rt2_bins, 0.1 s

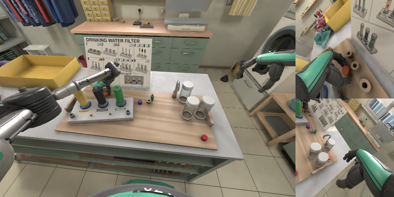R 472 -326 1122, 2 1 -100, 86 51 2, 68, tips 15 5 124, 24 89 125, 6 89 125, -10 40 66, -22 39 60. L 578 352 876, 0 1 -100, 0 -100 -1, 39, tips 15 -19 124, 24 -73 125, 6 -73 125, -10 -40 66, -21 -39 59. Base. Head 7 45. Camera 100 10 1390, 67 9 -74, 12 -99 -1

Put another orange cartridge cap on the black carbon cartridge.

0 128 128 128 128 128 128 73 128 128 128 128 128 128 128 128 128 128 128 128 128 128 128 128 128 128 128 128 128 169 128 127 128 128 130 128 128 130 128 128 128 128 128 128 128 128 128 128 128 128
